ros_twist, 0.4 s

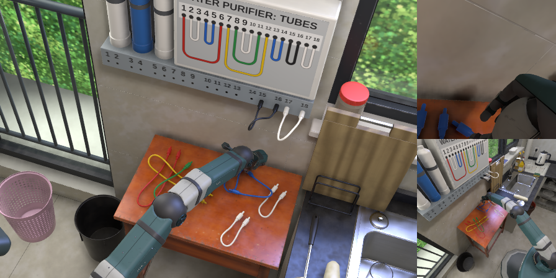R 815 -198 67, 8 18 -98, 86 -52 -2, 12, tips 15 28 124, 15 65 125, 7 44 75. Base. Camera -333 -455 1649, 59 22 -78, 40 -91 4

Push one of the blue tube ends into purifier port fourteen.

twist: {linear: {x: 0.029, y: 0.004, z: -0.084}, angular: {x: -0.04, y: 0.03, z: 0.08}}
gripper: {position: 0.012}
thumb: {thumb_x: 0.000, thumb_y: 0.000, thumb_z: 0.000}
index: {index_x: 0.000, index_y: 0.000, index_z: 0.000}
middle: {middle_x: 0.000, middle_y: 0.000, middle_z: 0.000}
cmd_vel: {linear: {x: 0.000, y: 0.000}, angular: {z: 0.000}}
